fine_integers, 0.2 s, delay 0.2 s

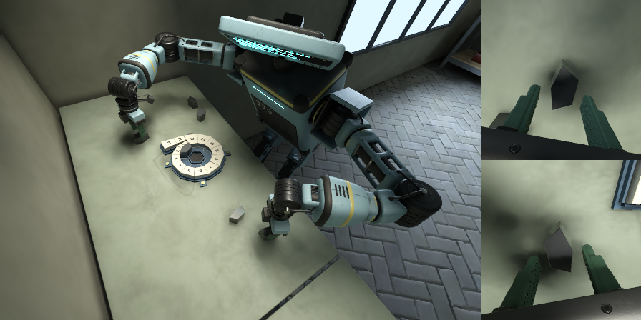R 579 -332 63, 1 0 -100, -13 99 0, 51. L 441 334 68, 1 -1 -100, 63 78 -1, 51. Base. Camera 746 449 768, -46 -43 -78, -75 65 8
57856,-33187,6329,-2006,31300,3,5147,44055,33407,6802,10384,29508,-160,5096,0,0,0

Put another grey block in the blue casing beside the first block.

57848,-33174,6338,-2010,31300,6,5147,44053,33396,6541,10121,29600,-107,5096,-1,-2,-1
